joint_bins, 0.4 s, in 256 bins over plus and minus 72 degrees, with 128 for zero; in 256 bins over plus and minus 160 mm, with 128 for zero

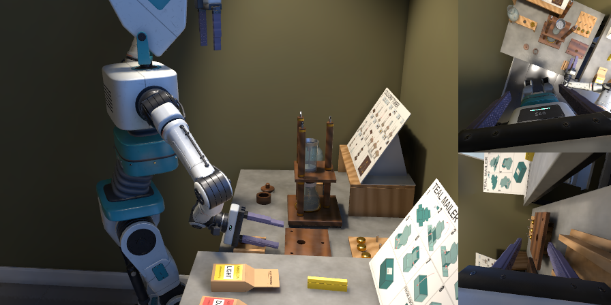R joints 23 57 -101 111 -48 -101 42, 365 -388 785, 85 -48 -21, -18 10 -98, 69. L joints 156 5 -104 66 -26 110 -115, 302 4 1351, 0 0 -100, 0 -100 0, 128. Torso joints 381. Base. Camera -253 -1577 1555, 34 88 -34, 93 -37 -3

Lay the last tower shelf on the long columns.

131 129 131 123 131 135 129 137 128 128 128 128 128 128 128 255 128 128 128 128
